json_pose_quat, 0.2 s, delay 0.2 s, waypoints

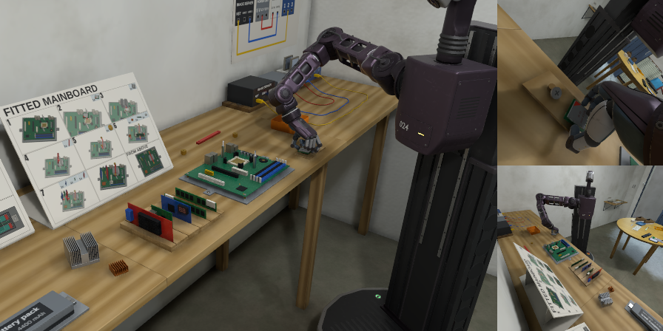R 207 -353 10, 0 0 -100, -61 79 0, 24, tips 13 14 91, 14 64 92, 5 37 62, -8 34 55, -18 33 50. Base. Camera 1029 860 651, -41 -80 -43, -90 43 5
{"arm": {"position": [0.207, -0.353, 0.010], "rotation": [0.000, 0.325, -0.946, 0.000], "gripper": 0.024, "thumb": [0.013, 0.014, 0.091], "index": [0.014, 0.064, 0.092], "middle": [0.005, 0.037, 0.062], "ring": [-0.008, 0.034, 0.055], "little": [-0.018, 0.033, 0.050]}, "base": [0.000, 0.000, 0.000]}

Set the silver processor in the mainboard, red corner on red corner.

{"arm": {"position": [0.207, -0.353, 0.011], "rotation": [0.000, 0.320, -0.947, 0.000], "gripper": 0.007, "thumb": [0.014, 0.018, 0.090], "index": [0.015, 0.058, 0.091], "middle": [0.005, 0.037, 0.059], "ring": [-0.008, 0.034, 0.053], "little": [-0.017, 0.033, 0.049]}, "base": [0.000, -0.001, 0.001]}
